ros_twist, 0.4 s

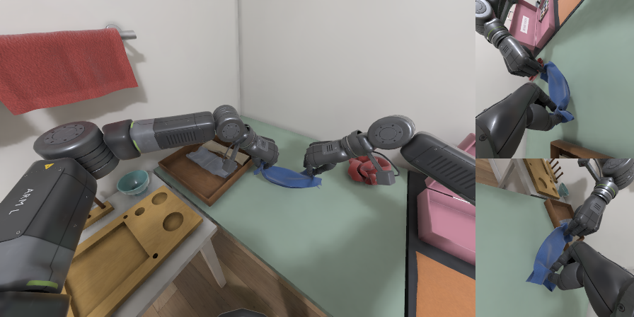R 564 -134 878, 29 1 -96, 0 100 1, 0, tips 13 38 125, 17 50 125, 7 45 63, -10 43 56, -22 42 51. L 567 24 879, 37 6 -93, -4 100 5, 0, tips 14 -38 125, 16 -53 126, 7 -45 62, -10 -43 56, -22 -41 51. Base. Head 12 32. Camera 172 17 1262, 73 17 -66, 20 -98 -4

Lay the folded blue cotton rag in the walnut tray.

right_twist: {linear: {x: -0.052, y: 0.229, z: 0.007}, angular: {x: 0.05, y: 0.06, z: -0.32}}
right_gripper: {position: 0.000}
right_thumb: {thumb_x: 0.000, thumb_y: 0.000, thumb_z: 0.000}
right_index: {index_x: 0.000, index_y: 0.000, index_z: 0.000}
right_middle: {middle_x: 0.000, middle_y: 0.000, middle_z: 0.000}
right_ring: {ring_x: 0.000, ring_y: 0.000, ring_z: 0.000}
right_little: {little_x: 0.000, little_y: 0.000, little_z: 0.000}
left_twist: {linear: {x: -0.008, y: 0.223, z: 0.006}, angular: {x: 0.21, y: 0.04, z: -0.16}}
left_gripper: {position: 0.000}
left_thumb: {thumb_x: 0.000, thumb_y: 0.000, thumb_z: 0.000}
left_index: {index_x: 0.000, index_y: 0.000, index_z: 0.000}
left_middle: {middle_x: 0.000, middle_y: 0.000, middle_z: 0.000}
left_ring: {ring_x: 0.000, ring_y: 0.000, ring_z: 0.000}
left_little: {little_x: 0.000, little_y: 0.000, little_z: 0.000}
cmd_vel: {linear: {x: 0.000, y: 0.000}, angular: {z: 0.000}}
head: {pan: 0.00, tilt: 0.00}
